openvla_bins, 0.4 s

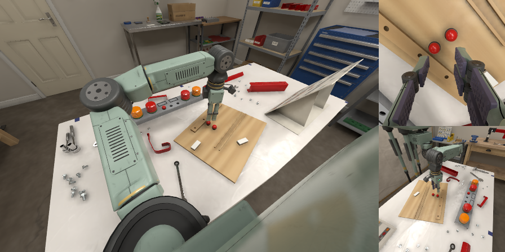R 100 -57 599, -1 67 74, 8 74 -67, 37. Base. Head -29 48. Camera 506, 0 -67 -74

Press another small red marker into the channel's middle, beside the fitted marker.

147 137 123 127 134 134 78 128 128 128 128 128
